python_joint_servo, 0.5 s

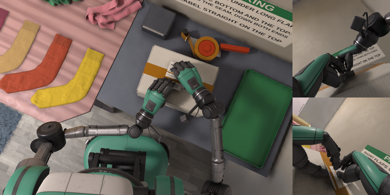R joints 0 38 8 120 75 -47 -31, 500 -220 154, 44 36 -82, 66 50 57, 8, tips 15 37 124, 21 60 125, 4 60 125, -12 61 122, -27 63 109. L joints 42 10 -82 102 120 56 -81, 444 -206 164, 73 -52 -45, -48 10 -87, 15, tips 14 -31 124, 21 -60 125, 4 -61 125, -13 -61 121, -27 -61 109. Torso joints 262. Base. Camera 269 -131 1199, 12 2 -99, 8 -100 -1
right.servo_j([0.005, 0.662, 0.144, 2.088, 1.313, -0.827, -0.548])
right.gripper.move(0.008)
right.move_thumb(0.015, 0.037, 0.124)
right.move_index(0.021, 0.060, 0.125)
right.move_middle(0.004, 0.060, 0.125)
right.move_ring(-0.012, 0.061, 0.122)
right.move_little(-0.027, 0.063, 0.109)
left.servo_j([0.726, 0.174, -1.430, 1.784, 2.090, 0.975, -1.417])
left.gripper.move(0.015)
left.move_thumb(0.014, -0.031, 0.124)
left.move_index(0.021, -0.060, 0.125)
left.move_middle(0.004, -0.061, 0.125)
left.move_ring(-0.013, -0.061, 0.121)
left.move_little(-0.027, -0.061, 0.109)
torso.move(0.262)
base.move(0.000, 0.000, 0.000)

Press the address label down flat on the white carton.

right.servo_j([0.002, 0.659, 0.140, 2.083, 1.312, -0.826, -0.555])
right.gripper.move(0.026)
right.move_thumb(0.013, 0.018, 0.127)
left.servo_j([0.710, 0.196, -1.436, 1.842, 2.093, 0.997, -1.449])
left.gripper.move(0.002)
left.move_thumb(0.016, -0.035, 0.124)
left.move_little(-0.027, -0.062, 0.109)
